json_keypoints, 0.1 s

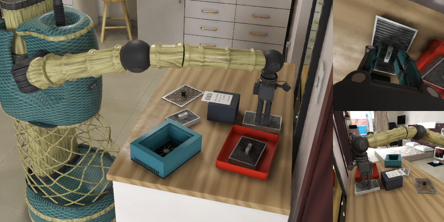R 954 130 43, 0 0 -100, 27 -96 0, 45. Camera 1345 -1212 943, -44 71 -55, 85 53 1
{"arm": {"points": [953.5, 130.5, 162.6, 944.9, 161.6, 42.5, 962.8, 99.1, 42.6]}}

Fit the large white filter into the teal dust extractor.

{"arm": {"points": [953.4, 130.1, 162.4, 950.6, 142.1, 42.3, 957.4, 118.1, 42.4]}}
